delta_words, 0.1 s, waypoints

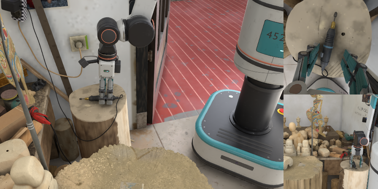R -133 590 779, -10 99 0, -5 0 100, 66. Camera 575, 0 61 80, 100 0 0

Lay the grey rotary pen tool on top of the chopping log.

R right 4 up 38 tipaway 0 open 1
